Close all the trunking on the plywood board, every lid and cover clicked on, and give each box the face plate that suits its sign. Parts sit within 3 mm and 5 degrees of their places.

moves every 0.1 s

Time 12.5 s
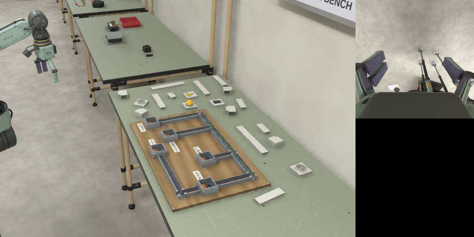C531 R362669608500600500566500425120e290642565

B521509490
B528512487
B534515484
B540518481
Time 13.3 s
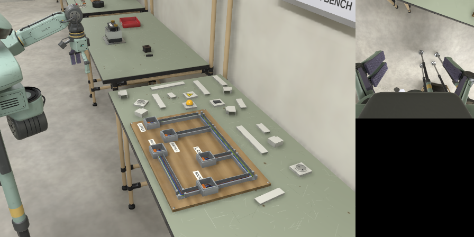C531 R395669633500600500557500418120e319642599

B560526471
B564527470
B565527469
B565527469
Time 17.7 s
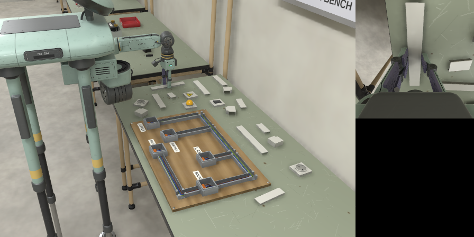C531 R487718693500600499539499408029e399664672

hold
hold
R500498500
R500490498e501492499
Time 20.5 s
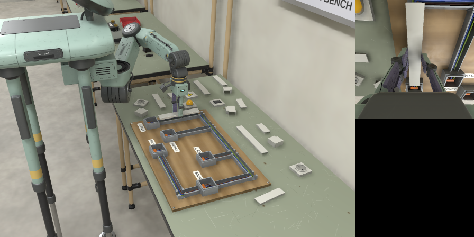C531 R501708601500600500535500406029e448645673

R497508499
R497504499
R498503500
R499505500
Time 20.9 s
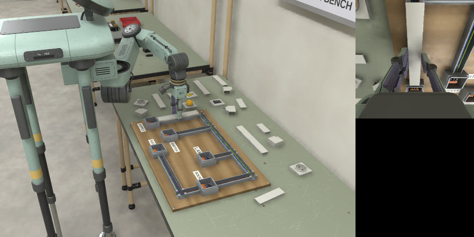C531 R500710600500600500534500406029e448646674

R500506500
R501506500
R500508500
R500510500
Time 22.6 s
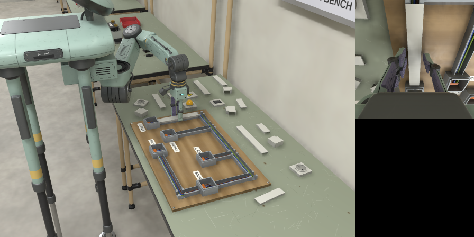C531 R500711600500600500534500406039e448647674

R500496502e497495499
R501487504500502500500
R505483517500509500500
R512487537500519500500
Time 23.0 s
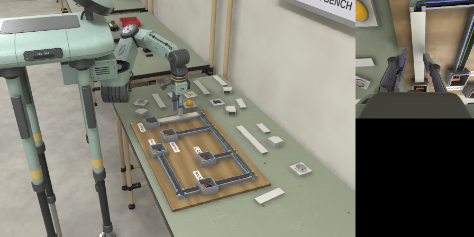C531 R502706606500600500525500403039e445647675

R518493553500526500503
R519497558500529500500e477528508
R519500558501529500500e483522505
R519501558501529500500e485506501
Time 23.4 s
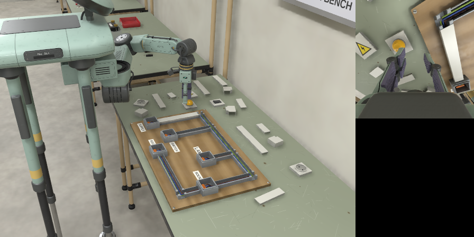C531 R510705628500600499487499401042e436659678

R519501558501529500500e488500500
R519500559501530499500e495504500
R520500559501530499500e498496499
R520500560502530500500e504494499
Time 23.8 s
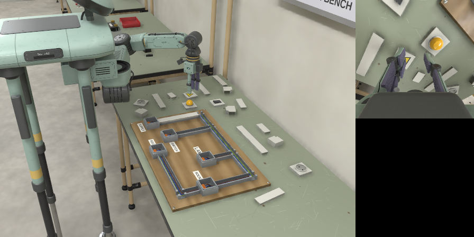C531 R519705656500600499441499419042e433659678

R520500560502530499500e508503501
R520501560501530499500e513509502
R520504558501529500500e517507501
R519508554501527500500e518506500
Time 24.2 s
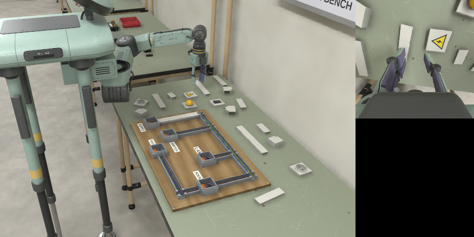C531 R528706681499600499412499452042e438661679

R514512542501521499500
R509514525502512499500
R504512509502505499500
R502506503
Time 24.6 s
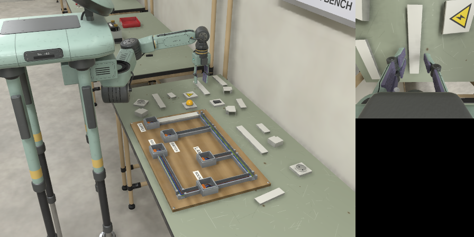C531 R531711691500600499406500467042e443665679

hold
hold
hold
R502508497
R503515494
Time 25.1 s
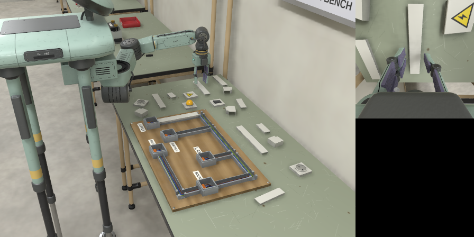C531 R531712691500600500406500467042e443666679

R502516496
R500511499500500501495
R499506500
R500502500500500500478
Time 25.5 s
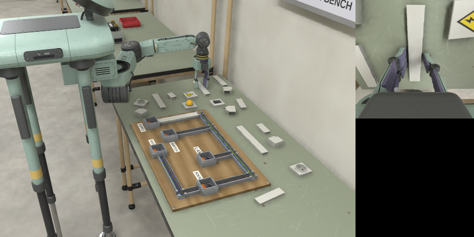C531 R532717689499600500406500467037e443668679

hold
R500500500
hold
hold
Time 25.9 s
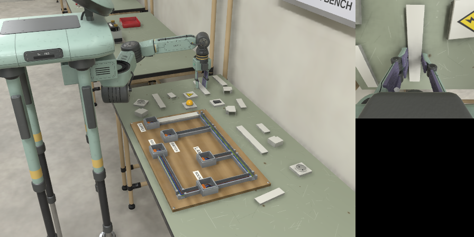C531 R532718689500600500406500467029e443669679

hold
R500499499
R501490497e499491499
R501481491
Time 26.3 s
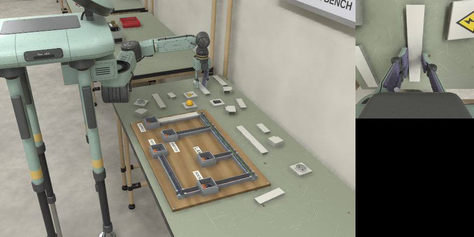C531 R532716689500600500406500467029e443667679

R503476473
R505477454
R507485442e509490498
R507494438e511493498
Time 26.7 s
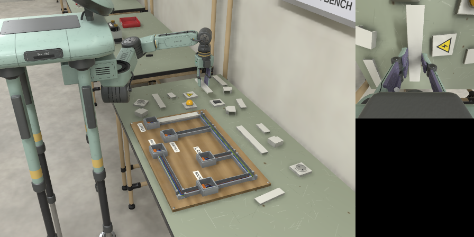C531 R534707671500600501406500467029e445662678

R507499437e517495497
R507500437e521495496
R507500436e524494495
R507500437e529495493
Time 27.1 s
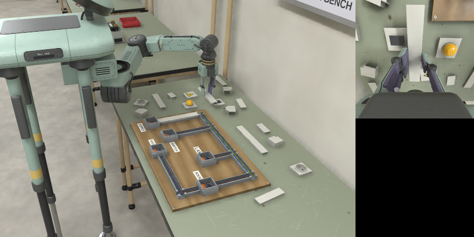C531 R536707644500600501406500467029e454659677

R507501437e533496491
R508501436e535494489
R507500438e536492486
R507500438e540494482
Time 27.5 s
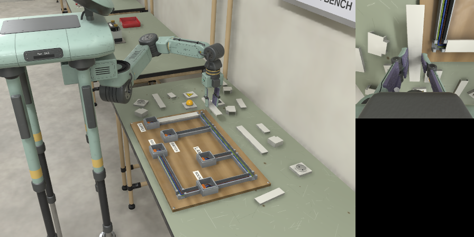C531 R539707619500600501406500467029e469656671

R507500437e541494479
R507500437499499500500e542493475
R507499436e543492470
R508500437e542493467
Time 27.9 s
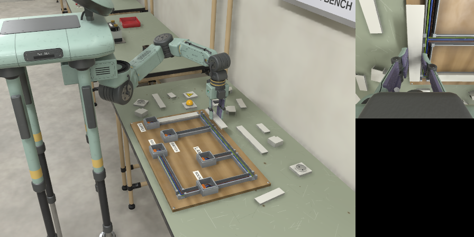C531 R542707588499600501406500466029e488653660

R507501437e541494463
R506500442e536495463
R505500455e526497470
R504501469e517498479
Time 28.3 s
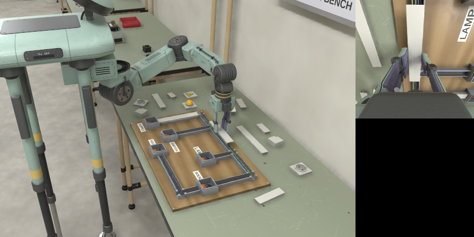C531 R544707564499600501406500466029e503650644

R502504485
R501505497
R500504501
R500502501
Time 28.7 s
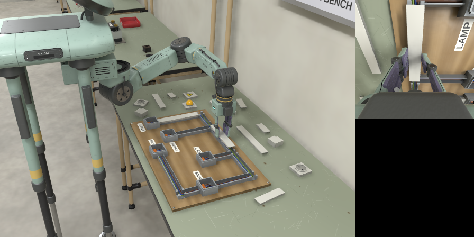C531 R545709560500600500406500466029e506651641

hold
hold
R500501500
R499502499500500499500
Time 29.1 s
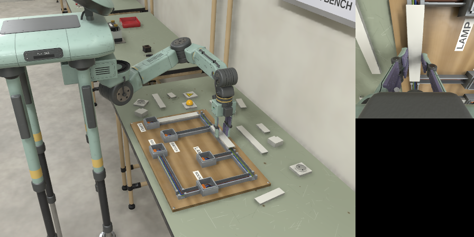C531 R545709560500600500406500466029e506651641

R499504499
R500505500
R500506500
R500506500
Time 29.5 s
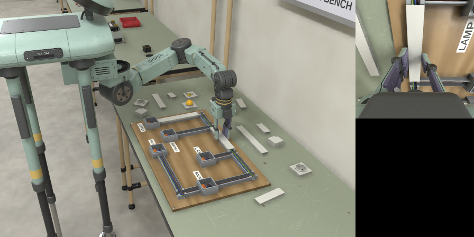C531 R545711560500600500406500466029e506652641

R500509500
R500511500
R500515500
R500517500
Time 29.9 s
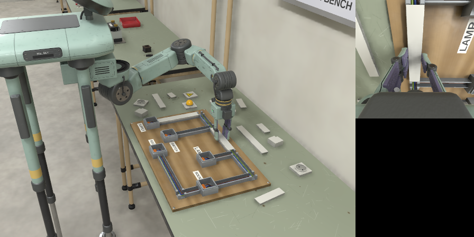C531 R545712559501600500406501466029e506653641

hold
R500515500
R500507500
R500500500
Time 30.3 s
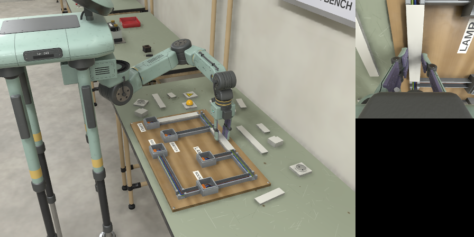C531 R545712559501600500406501466029e506653641

R500498500e499496499
hold
hold
hold
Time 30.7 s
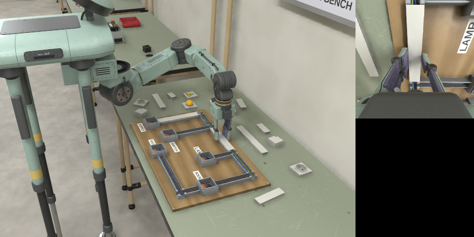C531 R545712559501600500406501466029e506653641

R500498500500500501510
hold
hold
hold
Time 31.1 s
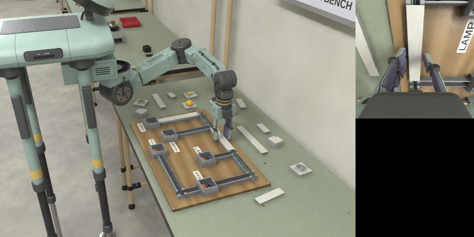C531 R545711560500600500406500466039e506652641

R501496501
R504488502
R517486509
R536490520e501500499
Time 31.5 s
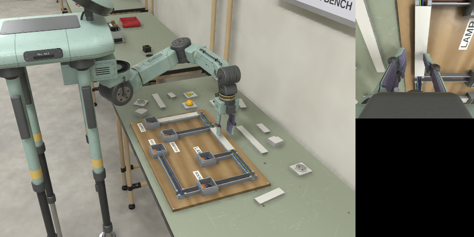C531 R550707562500600500406500466039e506652641

R550495527500499500503e503502497
R554499530e506505494
R555500530e509506490
R556501530e511506486
